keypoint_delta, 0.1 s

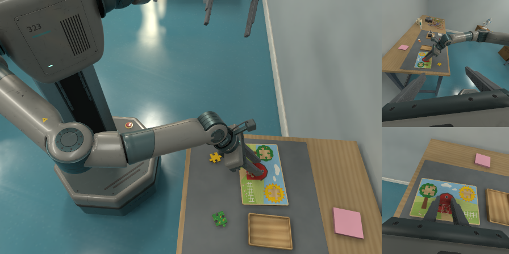R 211 790 424, 61 79 -1, -2 0 -100, 34. L 116 519 778, -20 55 -81, -95 -30 3, 128. Camera 1602, 0 81 59, 100 0 0

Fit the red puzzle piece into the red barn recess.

R499503501501501492501501508 L500500500500500500500500500
